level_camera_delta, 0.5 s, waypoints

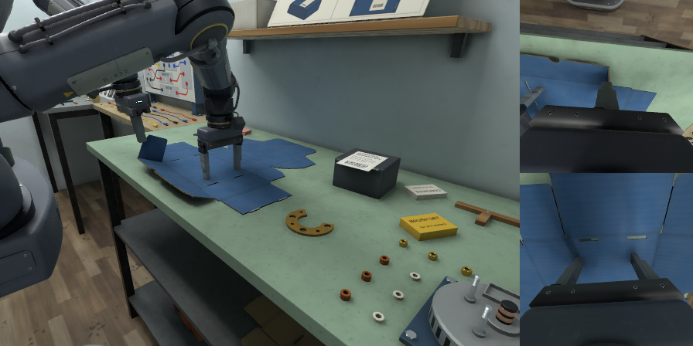R -100 300 752, 0 100 0, -75 0 -67, 89. L -326 226 807, 9 99 9, -68 0 74, 0. Base. Camera 315, 0 38 93, 100 0 0

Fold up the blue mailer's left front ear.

R498510498500499500501 L508514583494500507501 B500500500
